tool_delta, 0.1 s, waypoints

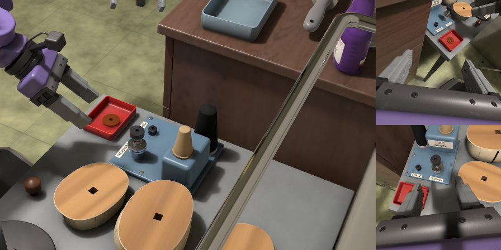R -144 711 792, 72 69 -6, -8 -1 -100, 60. L -69 679 1100, 8 56 -82, -97 -15 -20, 94. Camera 838, 4 68 73, 100 -6 0

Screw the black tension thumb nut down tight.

R494498489500513500500 L500500500500500500500
